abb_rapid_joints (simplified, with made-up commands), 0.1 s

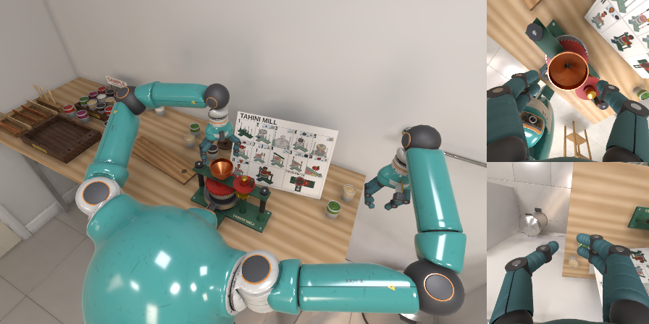R joints 103 99 -64 93 109 -112 -76, 399 -450 312, 0 0 -100, -15 99 0, 27, tips 0 -23 146, 12 21 146, -12 22 147. L joints 115 52 -64 106 -66 101 39, 380 63 282, 1 -1 -100, 70 -71 2, 89, tips 0 54 145, 12 -52 147, -12 -52 147. Torso joints 469. Base. Camera -187 -289 926, 64 30 -71, 45 -89 3
T_ROB_R: MoveAbsJ [103.0,98.5,-64.5,92.6,108.8,-111.5,-76.3], v10, fine, tool0;
T_ROB_R: g_MoveTo 27.1;
T_ROB_R: Set_thumb [0.0,-22.8,145.6];
T_ROB_R: Set_index [11.5,21.1,146.2];
T_ROB_R: Set_middle [-11.5,21.8,146.7];
T_ROB_L: MoveAbsJ [114.8,51.7,-63.6,106.2,-66.3,101.0,38.8], v10, fine, tool0;
T_ROB_L: g_MoveTo 88.9;
T_ROB_L: Set_thumb [0.0,53.9,145.3];
T_ROB_L: Set_index [11.5,-52.2,147.0];
T_ROB_L: Set_middle [-11.5,-52.0,147.1];
Set_torso [468.8];
Set_base [0.0,0.0,0.0];

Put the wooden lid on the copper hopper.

T_ROB_R: MoveAbsJ [102.9,98.5,-64.5,92.5,108.8,-111.5,-76.4], v50, fine, tool0;
T_ROB_R: g_MoveTo 27.2;
T_ROB_R: Set_thumb [0.0,-23.2,145.5];
T_ROB_R: Set_index [11.5,21.3,146.2];
T_ROB_R: Set_middle [-11.5,21.7,146.7];
T_ROB_L: MoveAbsJ [114.8,51.5,-63.7,106.2,-66.3,100.9,38.9], v40, fine, tool0;
T_ROB_L: g_MoveTo 89.9;
T_ROB_L: Set_thumb [0.0,53.5,145.3];
T_ROB_L: Set_index [11.5,-52.6,147.0];
T_ROB_L: Set_middle [-11.5,-52.4,147.0];
Set_base [2.2,0.1,-1.8];
